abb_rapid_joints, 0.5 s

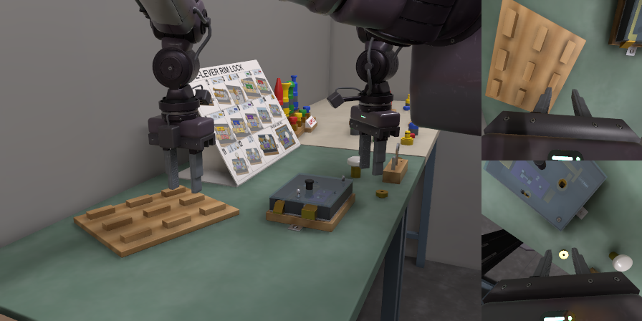R joints 114 23 -121 132 -60 3 -54, 313 -79 926, 0 0 -100, 92 -38 0, 39. L joints 114 59 -123 109 -74 7 70, 446 297 943, 0 -1 -100, -93 -37 1, 39. Torso joints 746. Base. Camera -214 708 1208, 74 -61 -28, -64 -77 -2
T_ROB_R: MoveAbsJ [114.0,23.2,-121.3,131.6,-60.1,2.8,-54.3], vmax, fine, tool0;
T_ROB_R: g_MoveTo 38.6;
T_ROB_L: MoveAbsJ [113.5,59.1,-123.4,109.2,-73.6,7.2,69.5], vmax, fine, tool0;
T_ROB_L: g_MoveTo 39.0;
Set_torso [746.1];
Set_base [0.0,0.0,0.0];

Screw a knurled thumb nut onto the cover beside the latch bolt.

T_ROB_R: MoveAbsJ [108.6,28.4,-126.3,132.6,-59.4,-5.4,-70.7], vmax, fine, tool0;
T_ROB_L: MoveAbsJ [113.6,59.1,-123.4,109.2,-73.7,7.2,69.5], vmax, fine, tool0;
Set_base [-0.1,0.0,0.0];
